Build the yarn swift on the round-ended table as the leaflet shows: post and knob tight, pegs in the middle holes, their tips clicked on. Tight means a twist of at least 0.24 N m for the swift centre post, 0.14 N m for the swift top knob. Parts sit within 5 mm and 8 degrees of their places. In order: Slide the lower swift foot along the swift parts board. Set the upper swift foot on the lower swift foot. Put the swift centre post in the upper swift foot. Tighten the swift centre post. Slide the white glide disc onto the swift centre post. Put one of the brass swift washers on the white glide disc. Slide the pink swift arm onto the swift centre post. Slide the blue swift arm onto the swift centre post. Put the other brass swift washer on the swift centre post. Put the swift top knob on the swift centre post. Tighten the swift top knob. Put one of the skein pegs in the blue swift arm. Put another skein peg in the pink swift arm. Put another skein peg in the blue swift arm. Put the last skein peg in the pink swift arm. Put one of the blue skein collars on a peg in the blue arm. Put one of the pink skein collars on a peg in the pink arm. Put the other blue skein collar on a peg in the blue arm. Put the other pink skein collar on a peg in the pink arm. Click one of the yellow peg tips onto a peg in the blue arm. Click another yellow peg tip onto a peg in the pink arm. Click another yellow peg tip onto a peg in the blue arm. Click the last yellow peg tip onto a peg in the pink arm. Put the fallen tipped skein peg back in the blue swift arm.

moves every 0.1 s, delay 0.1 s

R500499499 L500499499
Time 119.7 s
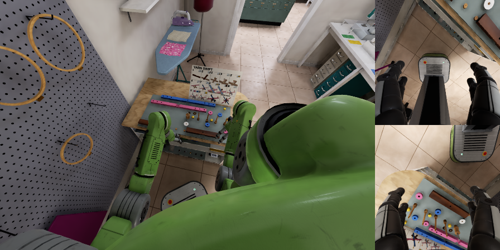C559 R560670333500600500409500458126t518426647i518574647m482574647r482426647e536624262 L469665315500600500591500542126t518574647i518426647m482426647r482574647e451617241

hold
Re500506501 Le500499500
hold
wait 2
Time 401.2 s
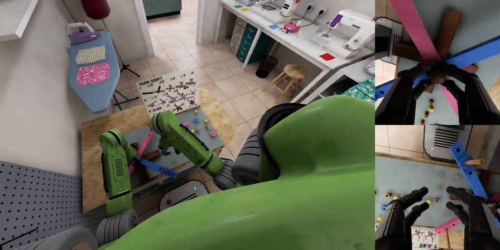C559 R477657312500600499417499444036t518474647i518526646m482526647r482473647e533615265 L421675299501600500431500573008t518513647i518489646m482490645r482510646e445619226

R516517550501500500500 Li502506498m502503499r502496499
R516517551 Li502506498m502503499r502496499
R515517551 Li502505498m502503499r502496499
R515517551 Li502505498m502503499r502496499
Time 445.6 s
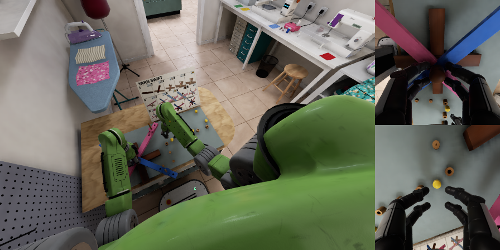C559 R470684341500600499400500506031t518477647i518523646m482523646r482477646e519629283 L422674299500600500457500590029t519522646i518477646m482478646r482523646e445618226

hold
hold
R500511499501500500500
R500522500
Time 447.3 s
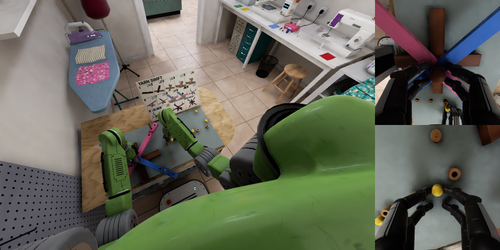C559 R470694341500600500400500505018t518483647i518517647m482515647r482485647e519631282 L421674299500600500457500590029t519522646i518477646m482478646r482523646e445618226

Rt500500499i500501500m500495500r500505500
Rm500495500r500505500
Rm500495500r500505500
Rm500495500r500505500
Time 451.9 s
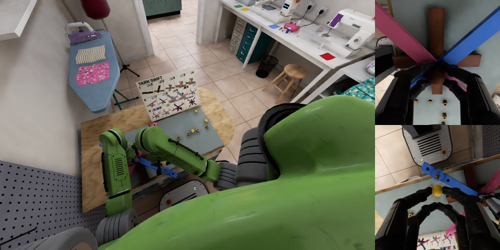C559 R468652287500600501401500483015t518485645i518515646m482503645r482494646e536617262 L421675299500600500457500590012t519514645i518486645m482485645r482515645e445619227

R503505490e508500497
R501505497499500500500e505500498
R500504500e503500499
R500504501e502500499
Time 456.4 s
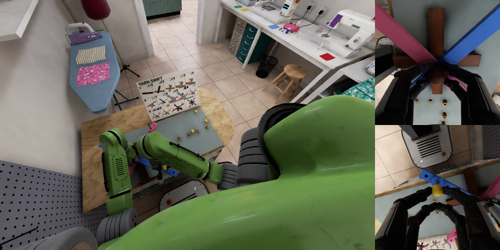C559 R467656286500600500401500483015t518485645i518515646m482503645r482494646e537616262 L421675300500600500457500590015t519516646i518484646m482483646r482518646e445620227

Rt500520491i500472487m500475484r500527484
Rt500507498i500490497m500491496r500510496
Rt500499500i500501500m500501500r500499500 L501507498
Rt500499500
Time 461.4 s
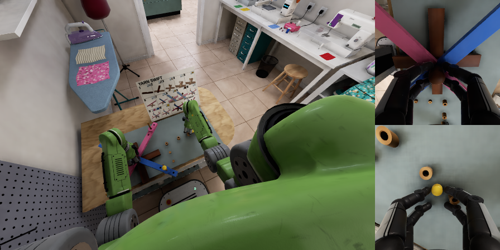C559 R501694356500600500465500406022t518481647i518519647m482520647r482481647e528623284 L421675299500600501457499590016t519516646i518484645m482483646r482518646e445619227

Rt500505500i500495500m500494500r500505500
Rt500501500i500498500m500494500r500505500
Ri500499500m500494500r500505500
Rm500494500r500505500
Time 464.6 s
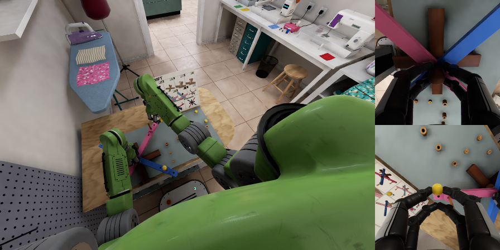C559 R446650352501600500465500406015t518485646i518516646m482505645r482495645e500601299 L421675299500600500457500590016t519516646i518484645m482483646r482518646e445620226

R450490497t500526487i500463479m500467477r500532478e467483510 Le501501498
R454497497t500526486e471485509
R468505498e480492505
R483512499
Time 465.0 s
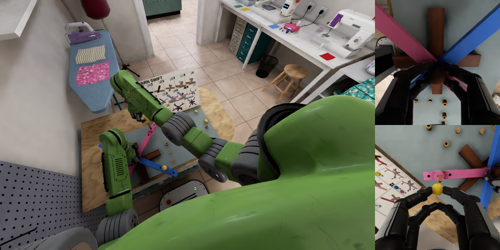C559 R428647350501600500465500406014t518485646i518516646m482504645r482495645e487593302 L421674299500600501457500590016t519516646i518484645m482483646r482518646e445619226

R494511500
R498506500
Rt500520491i500470485m500474484r500525485
R500501500t500513494i500479491m500483490r500517491
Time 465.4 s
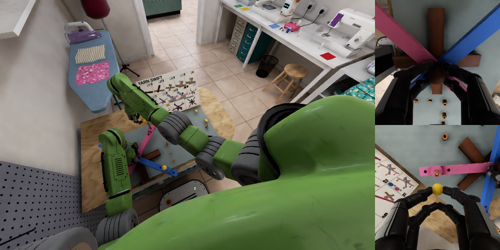C559 R426650350500600500465500406015t518485646i518516646m482505645r482495645e486594302 L421674299500600501457500590016t519516646i518484645m482483646r482518646e445619226

Rt500511496i500482493m500485493r500514493
hold
R502500500t500512495
R509500499
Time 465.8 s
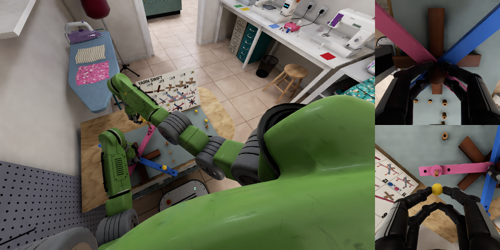C559 R426650350500600500465500406016t518484647i518516646m482505646r482495645e486594302 L421674299500600501457500590016t519516646i518484645m482483646r482518646e445619226

R515501498
R517503498
R514503499t500513495m500484492
R507504499500500500500
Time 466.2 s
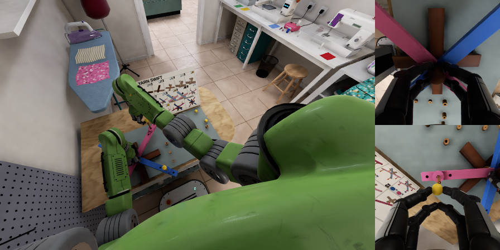C559 R432651350500600500465500406016t518484647i518516646m482505646r482495645e491597301 L421674299500600501457499590016t519516646i518484645m482483646r482518646e445619226

R502505500
R500505500
R500504499
R500504497
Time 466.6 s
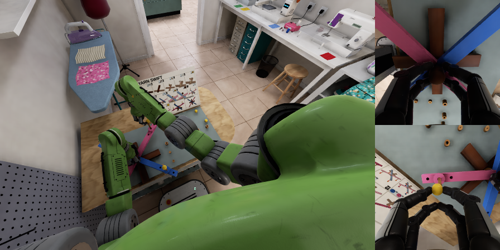C559 R432653350500600500465500406016t518484647i518516646m482505646r482495645e491598300 L421674299500600500457500590016t519516646i518484645m482483645r482518646e445619226

R500503495
R499502495t500514494i500480492m500482491r500516492
R499501496t500517492i500477489m500479488r500520489
R499501497t500519491i500473487m500475485r500523486
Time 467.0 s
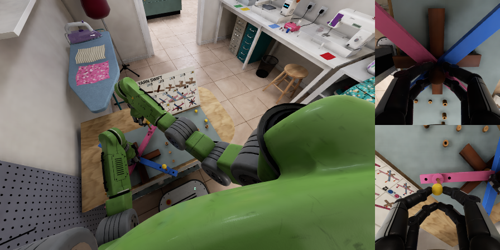C559 R432653348500600500465500406015t518484646i518516646m482505646r482495645e491599300 L421674299500600500457500590016t519516646i518485645m482483645r482518646e445619227

R499501497t500522489i500470484m500472482r500526483
R499501496t500524488i500467482m500470480r500529481
R499501496t500526486i500464479m500467477r500532478
hold
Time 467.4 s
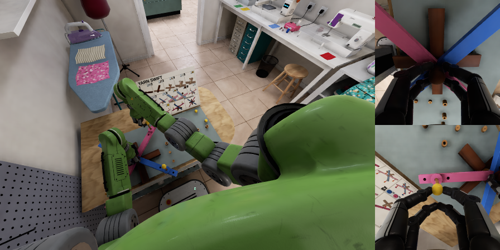C559 R432653347500600500465500406015t518485646i518516646m482505645r482495645e491599299 L421674299500600500457500590016t519516646i518485645m482483645r482518646e445619226

hold
R501501501
R501500503
R502500504
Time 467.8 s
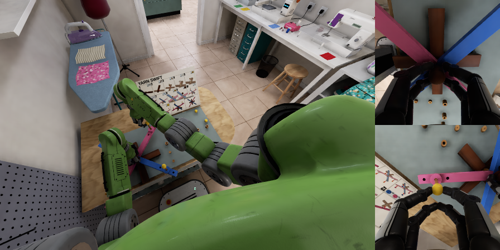C559 R432653348500600500465500406014t518485646i518516646m482505645r482495645e491599299 L421674299500600500457500590016t519516646i518485645m482483645r482518646e445619226

R502500504t500523489i500467482m500470480r500529481
Rt500517492i500475488m500478487r500521488
Rt500511495i500482493m500485492r500514493
hold
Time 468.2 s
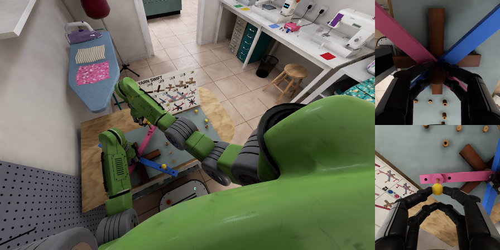C559 R432653349500600500465500406015t518485646i518516646m482505645r482495645e491599300 L421674299500600500457500590016t519516646i518485645m482483645r482518646e445619226

hold
R500503500t500513495i500483493
R500506500
R500507500t500514495i500481492m500483491r500516492
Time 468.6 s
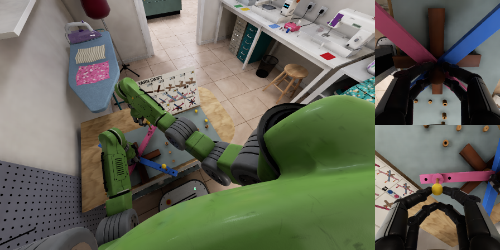C559 R432654349500600500465500406016t518484646i518516646m482505645r482494645e491599300 L421674299500600500457500590015t519516646i518485645m482483645r482518646e445619227

R500506500t500517493i500477490m500479488r500520489
R500507500t500520491i500474487m500476485r500523486 Lm500499501r500499500
R500508499t500522490i500470485m500473483r500527484
R500508499t500524488i500467482m500470480r500530481
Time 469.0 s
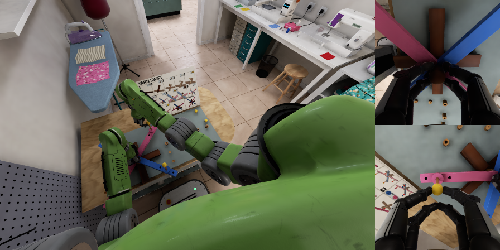C559 R432656349500600500465500406015t518485646i518515646m482505645r482495645e491600300 L421674299499600500457500590015t519517646i518486644m482484645r482518646e445619227

R500508499t500526486i500464479m500467477r500532478
R501508500
R501508500
hold
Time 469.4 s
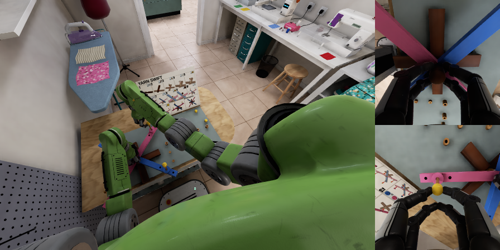C559 R432657349500600501465500406014t518485646i518516646m482505645r482495645e491601300 L421674300499600500457500590015t519517646i518486644m482484645r482517646e445619227

R501507499
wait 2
R501508499
R501510499
hold
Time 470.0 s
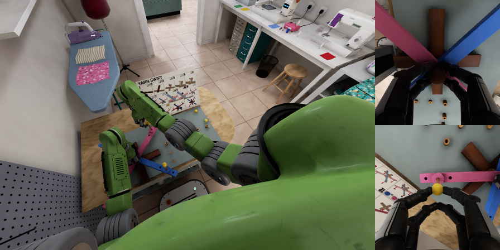C559 R432658349500600500465500406014t518485645i518516646m482505645r482495645e491601300 L421673300499600500457500590015t519517646i518486644m482484645r482517646e445619227

hold
R501500499500501500500 L500503498
R502495498500502500500 L500498498i500496502m500498501r500501500
R507491497500504500500 Lt500502500i500494502m500497501r500502500
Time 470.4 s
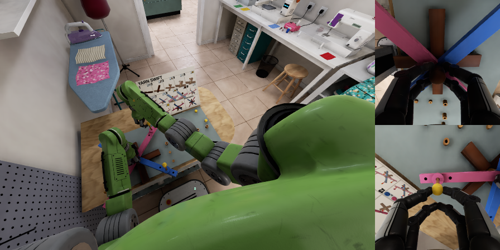C559 R432657348500600500464500407014t518485646i518516646m482505645r482495645e491601299 L421673299500600499457500590016t519517646i518486645m482483646r482517646e445619226

R514488494500505501500 L501498499t500503500m500496500r500503500
R525491489500505501500t500523489i500467482m500470480r500529481 Li500496501m500497500
R533496484500506500500t500525487i500464479m500467477r500532478
R538499479500507499500
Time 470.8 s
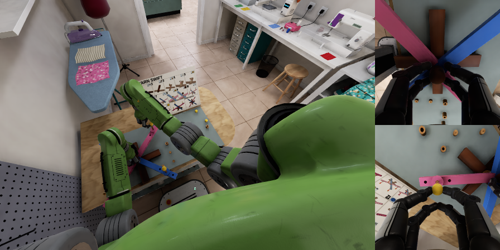C559 R441654344499600501457500410014t518485646i518516646m482505645r482495645e500604294 L422673298500600500457500590024t519520646i518480646m482480646r482520646e446618226

R538500476500508499500
R535501472499508499500
R532501468499508499500
R529500465499508499500
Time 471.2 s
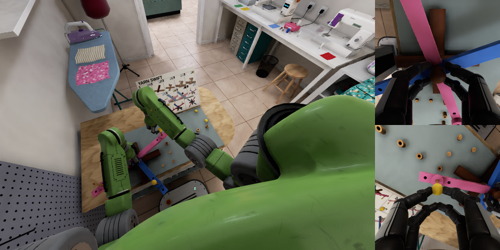C559 R456654333499600501447500415014t518485646i518516646m482505645r482495645e513609283 L421673299500600500457500590024t519520646i518480646m482480646r482520646e445619226

R526500463499508499500
R522501461499507499500
R519501458499507499500
R514501457499508499500
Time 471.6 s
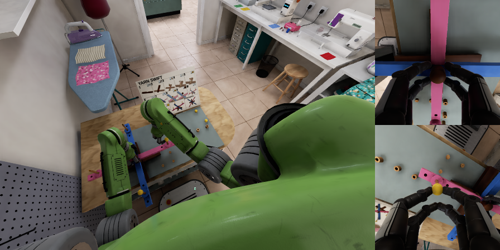C559 R465654317499600501438500422014t518485646i518516646m482505645r482495645e524612271 L421673299500600500457500590024t519520646i518480646m482480646r482520646e445619226

R510501456499508499500
R506500455499508499500
R502500455499507499500e517499486
R498501458499507500500
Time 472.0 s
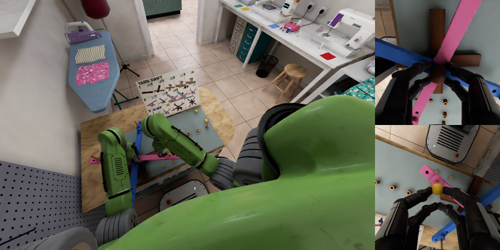C559 R468654299500600501429501429014t518485646i518516646m482505645r482495645e533614264 L421673299500600500457500590024t519520646i518480646m482480646r482520646e445619226

R495501462499506500500
R494501469499505500500
R494500476499504500500t500523489i500467482m500470480r500529481
R495499483500503500500t500524488i500465481m500469479r500530480e500498500
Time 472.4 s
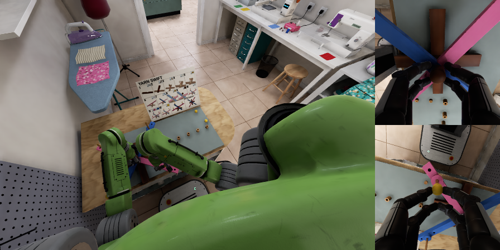C559 R466655286500600501424500435014t518485646i518516646m482505645r482495645e535616263 L421673299500600500457500590024t519520646i518480646m482480646r482520646e445619226

R496499488500502500500t500518492i500472487m500476486r500524487e500496500
R498500494t500512496i500481493m500484492r500515493e500498500
Rt500511496i500482493m500485492r500514493e500500500
R502500501499500500500
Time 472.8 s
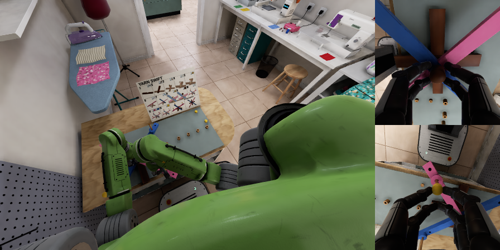C559 R465656284500600501423501436016t518484646i518516646m482505646r482494645e535616262 L421674299500600500457500590024t519520646i518480646m482480646r482520646e445619226

R503500503
R502500504
R502499503
R501499502
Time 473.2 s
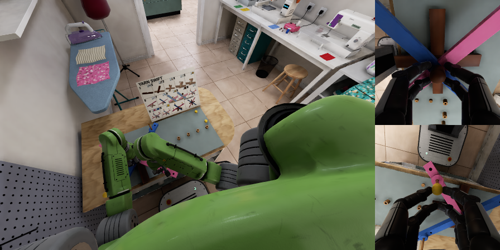C559 R465656285500600500423500436016t518484646i518516646m482505646r482494645e535615262 L421674299500600500457500590024t519520646i518480646m482480646r482520646e445619226

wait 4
R501500499
hold
R501499498
hold
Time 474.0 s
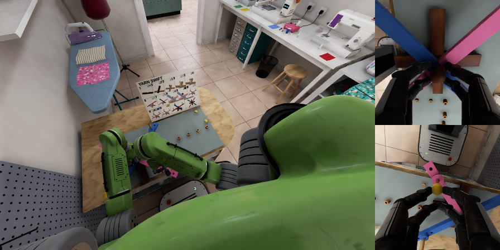C559 R466656285500600500423500436016t518484646i518516646m482505646r482494645e536615262 L421674299500600500457500590024t519520646i518480646m482480646r482520646e445619226

R501500499
hold
hold
Rt500508497i500488495m500490495r500510495
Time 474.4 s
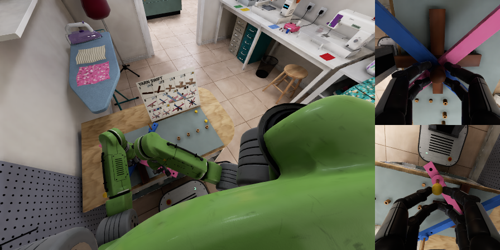C559 R466656285500600500423500437016t518484646i518516646m482505646r482494645e536615262 L421674299500600500457500590024t519520646i518480646m482480646r482520646e445619226

R501499499500501500500t500502499i500497499m500497499r500502499
Rt500499500i500501500m500501500r500499500
R500500500500500500500t500499500i500501500m500501500r500499500
R500500500t500498500i500502500m500502500r500499500
Rt500498500i500502500m500502500r500498500
